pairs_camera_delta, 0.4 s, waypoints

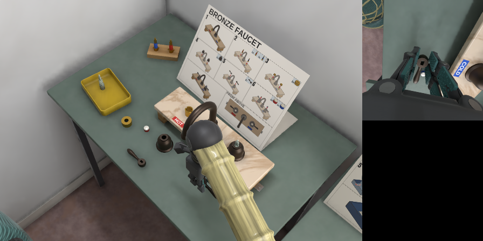R 61 171 1135, 2 56 83, 73 -57 37, 23. Camera 1129, -1 -57 -82

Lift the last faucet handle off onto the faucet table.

position x=-41 y=+67 z=+27 rotation rx=-0.2 ry=-0.5 rz=+0.4 grip=-23
